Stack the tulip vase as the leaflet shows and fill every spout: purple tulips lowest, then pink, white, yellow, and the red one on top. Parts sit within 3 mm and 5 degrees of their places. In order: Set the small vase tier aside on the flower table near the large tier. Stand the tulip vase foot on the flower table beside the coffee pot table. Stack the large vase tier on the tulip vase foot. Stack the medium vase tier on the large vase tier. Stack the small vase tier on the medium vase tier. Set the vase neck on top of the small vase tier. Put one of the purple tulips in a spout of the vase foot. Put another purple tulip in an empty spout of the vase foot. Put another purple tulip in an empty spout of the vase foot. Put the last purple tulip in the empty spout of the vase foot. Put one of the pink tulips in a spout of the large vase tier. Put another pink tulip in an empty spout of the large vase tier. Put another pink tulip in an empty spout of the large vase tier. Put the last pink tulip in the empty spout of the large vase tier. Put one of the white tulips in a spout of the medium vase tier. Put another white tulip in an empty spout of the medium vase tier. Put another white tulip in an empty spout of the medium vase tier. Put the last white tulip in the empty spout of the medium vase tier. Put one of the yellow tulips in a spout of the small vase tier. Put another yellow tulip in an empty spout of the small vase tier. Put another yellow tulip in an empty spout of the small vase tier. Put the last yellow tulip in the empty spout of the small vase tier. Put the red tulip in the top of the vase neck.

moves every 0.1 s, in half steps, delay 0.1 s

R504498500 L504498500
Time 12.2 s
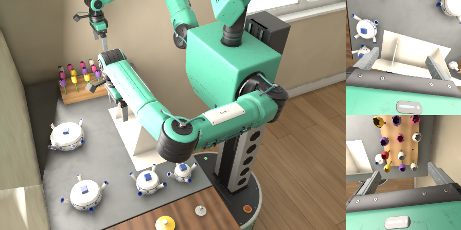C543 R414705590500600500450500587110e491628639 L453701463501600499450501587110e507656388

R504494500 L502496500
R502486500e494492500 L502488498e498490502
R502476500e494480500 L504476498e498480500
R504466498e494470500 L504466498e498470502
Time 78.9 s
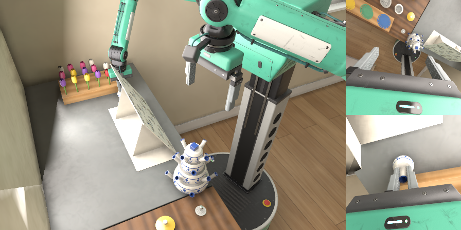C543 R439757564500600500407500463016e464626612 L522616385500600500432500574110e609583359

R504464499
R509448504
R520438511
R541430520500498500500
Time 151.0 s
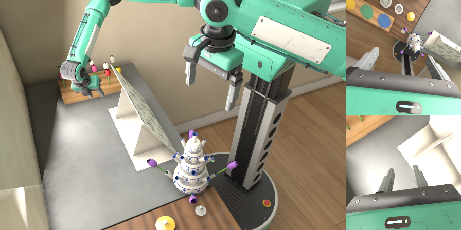C543 R419723515519588543598482494043e439625566 L523616385500600500432500574110e610583359

R454496600503518513500
R454494602503516513500
R454496600501516513500e519494550
R455498598501516513500e516492539
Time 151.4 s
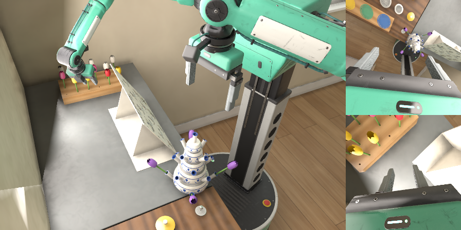C543 R408722537516589542598491481043e444624581 L522616385500600500432500574110e610583359

R453500598502514511500
R452504600502514511500
R452506600502514509500
R453508598502512509500
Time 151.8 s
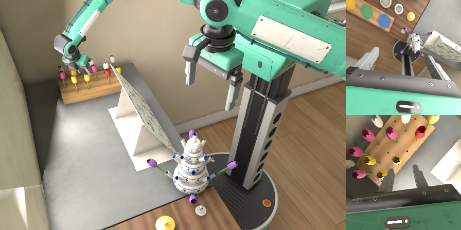C543 R398723558514590541595499470043e448623590 L522616385500600500432500574110e610583359

R454510592500508508500
R458512585501506506500
R465512570501504504500
R477508548e491506486
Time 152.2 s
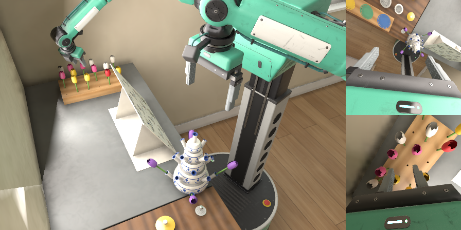C543 R387726578513591540593503463043e450625593 L522616385500600500432500574110e610583359

R487504528
R495500511
hold
hold
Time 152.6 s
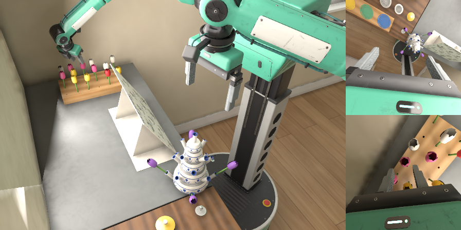C543 R383727585512591540593504462043e449626592 L522616385500600500432500574110e610583359

hold
hold
R504496499
R504494499
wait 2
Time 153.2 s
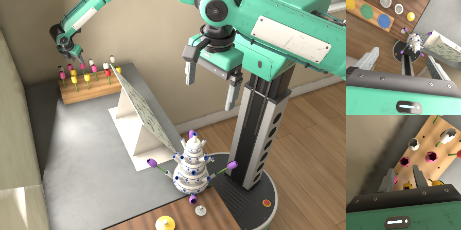C543 R383727585512591540593504462043e449626592 L522616385500600500432500574110e610583359

hold
R508510508498500501500
R515526516497500503497
R518536521497500503500
